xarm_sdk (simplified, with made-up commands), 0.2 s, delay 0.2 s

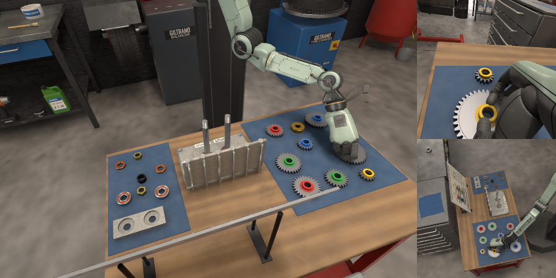R 423 570 12, -1 40 -92, 100 1 -1, 13, tips 23 33 129, 23 78 131, 8 53 76, -14 51 68. Base. Camera 1082 241 666, -68 -20 -70, -23 97 -6
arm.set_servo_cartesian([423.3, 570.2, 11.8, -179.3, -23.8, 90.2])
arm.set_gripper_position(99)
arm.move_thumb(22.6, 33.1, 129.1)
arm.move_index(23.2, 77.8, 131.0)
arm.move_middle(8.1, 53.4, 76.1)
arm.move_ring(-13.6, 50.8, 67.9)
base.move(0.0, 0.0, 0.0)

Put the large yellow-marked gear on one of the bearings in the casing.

arm.set_servo_cartesian([423.2, 570.6, 19.7, -179.5, -23.9, 90.4])
arm.set_gripper_position(0)
arm.move_thumb(23.6, 49.2, 121.9)
arm.move_index(26.3, 59.8, 121.8)
arm.move_middle(8.1, 53.2, 76.2)
arm.move_ring(-13.6, 50.5, 68.0)
